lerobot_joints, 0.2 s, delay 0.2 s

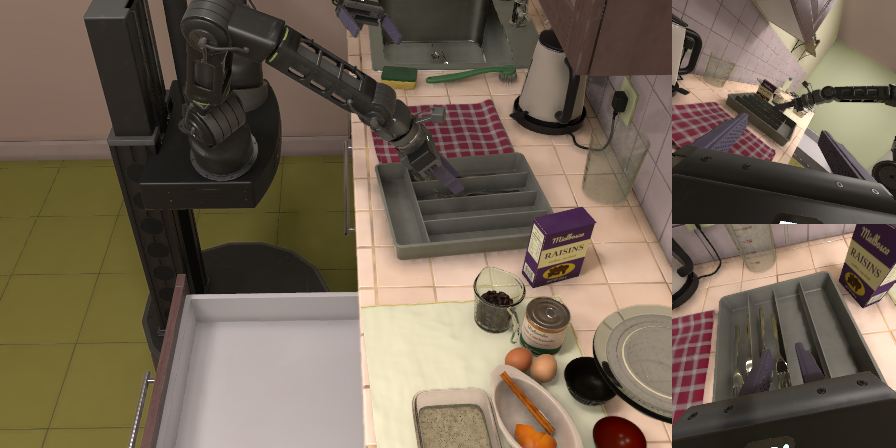R joints 45 4 29 120 -10 15 159, 568 -323 1002, 64 7 -77, 11 -99 0, 36. L joints -73 -32 -89 133 47 52 75, 423 112 1112, 33 -94 -7, -88 -33 35, 110. Torso joints 546. Camera 336 -1496 1946, -1 74 -67, 100 0 -2
{"right_j1.pos": 44.6, "right_j2.pos": 4.0, "right_j3.pos": 29.5, "right_j4.pos": 119.6, "right_j5.pos": -10.0, "right_j6.pos": 15.4, "right_j7.pos": 159.0, "right_grip.pos": 33, "left_j1.pos": -73.4, "left_j2.pos": -31.6, "left_j3.pos": -89.4, "left_j4.pos": 133.4, "left_j5.pos": 46.9, "left_j6.pos": 52.3, "left_j7.pos": 75.4, "left_grip.pos": 100, "t1.pos": 545.8}

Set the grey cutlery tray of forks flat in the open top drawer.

{"right_j1.pos": 31.0, "right_j2.pos": 13.3, "right_j3.pos": 15.6, "right_j4.pos": 116.6, "right_j5.pos": -21.3, "right_j6.pos": 8.9, "right_j7.pos": 168.9, "right_grip.pos": 33, "left_j1.pos": -73.5, "left_j2.pos": -31.7, "left_j3.pos": -89.6, "left_j4.pos": 133.4, "left_j5.pos": 46.9, "left_j6.pos": 52.3, "left_j7.pos": 75.4, "left_grip.pos": 100, "t1.pos": 546.2}
